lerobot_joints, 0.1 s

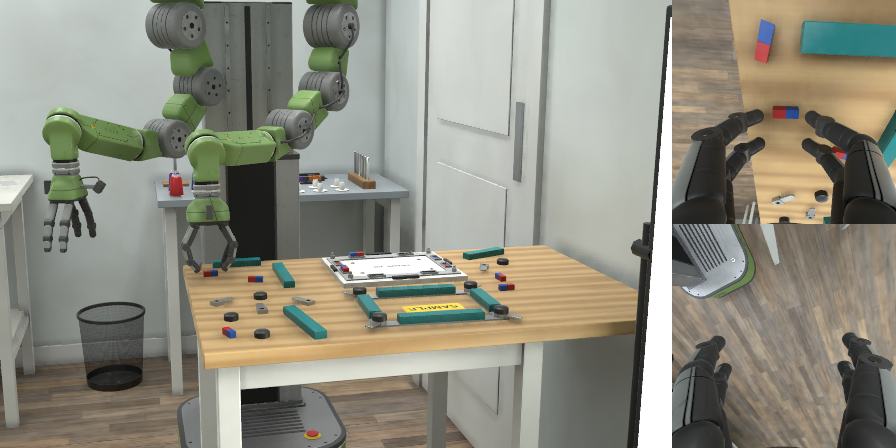R joints 50 -26 58 74 130 135 103, 306 -464 73, 0 1 -100, 92 -38 -1, 126, tips 18 -74 147, 18 74 147, -18 74 147, -18 -74 147. L joints -47 12 36 45 29 -107 -8, 446 -163 30, 12 0 -99, -1 100 0, 45, tips 18 31 147, 18 -31 147, -18 -30 147, -18 30 147. Torso joints 766. Base. Camera 2313 -312 509, -95 22 -20, 23 97 0
{"right_j1.pos": 49.8, "right_j2.pos": -25.9, "right_j3.pos": 57.8, "right_j4.pos": 74.0, "right_j5.pos": 129.9, "right_j6.pos": 134.7, "right_j7.pos": 102.7, "right_grip.pos": 100, "right_thumb_x.pos": 18.4, "right_thumb_y.pos": -73.8, "right_thumb_z.pos": 146.7, "right_index_x.pos": 18.4, "right_index_y.pos": 73.7, "right_index_z.pos": 146.7, "right_middle_x.pos": -18.4, "right_middle_y.pos": 73.7, "right_middle_z.pos": 146.7, "right_ring_x.pos": -18.4, "right_ring_y.pos": -73.7, "right_ring_z.pos": 146.7, "left_j1.pos": -47.1, "left_j2.pos": 11.9, "left_j3.pos": 36.0, "left_j4.pos": 44.9, "left_j5.pos": 28.6, "left_j6.pos": -106.6, "left_j7.pos": -8.5, "left_grip.pos": 36, "left_thumb_x.pos": 18.3, "left_thumb_y.pos": 30.8, "left_thumb_z.pos": 147.1, "left_index_x.pos": 18.4, "left_index_y.pos": -30.7, "left_index_z.pos": 147.0, "left_middle_x.pos": -18.4, "left_middle_y.pos": -30.4, "left_middle_z.pos": 146.5, "left_ring_x.pos": -18.4, "left_ring_y.pos": 30.1, "left_ring_z.pos": 146.9, "t1.pos": 766.0, "forward.pos": 0.0, "left.pos": 0.0, "turn_left.pos": 0.0}

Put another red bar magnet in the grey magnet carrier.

{"right_j1.pos": 49.7, "right_j2.pos": -25.9, "right_j3.pos": 57.8, "right_j4.pos": 74.0, "right_j5.pos": 129.9, "right_j6.pos": 134.7, "right_j7.pos": 102.7, "right_grip.pos": 100, "right_thumb_x.pos": 18.4, "right_thumb_y.pos": -73.8, "right_thumb_z.pos": 146.7, "right_index_x.pos": 18.4, "right_index_y.pos": 73.6, "right_index_z.pos": 146.7, "right_middle_x.pos": -18.4, "right_middle_y.pos": 73.6, "right_middle_z.pos": 146.7, "right_ring_x.pos": -18.4, "right_ring_y.pos": -73.6, "right_ring_z.pos": 146.7, "left_j1.pos": -47.0, "left_j2.pos": 11.9, "left_j3.pos": 35.7, "left_j4.pos": 44.9, "left_j5.pos": 28.4, "left_j6.pos": -106.1, "left_j7.pos": -8.9, "left_grip.pos": 35, "left_thumb_x.pos": 18.3, "left_thumb_y.pos": 30.3, "left_thumb_z.pos": 147.1, "left_index_x.pos": 18.4, "left_index_y.pos": -30.5, "left_index_z.pos": 146.9, "left_middle_x.pos": -18.4, "left_middle_y.pos": -30.5, "left_middle_z.pos": 146.4, "left_ring_x.pos": -18.4, "left_ring_y.pos": 30.4, "left_ring_z.pos": 147.1, "t1.pos": 766.0, "forward.pos": 0.0, "left.pos": 0.0, "turn_left.pos": 0.0}
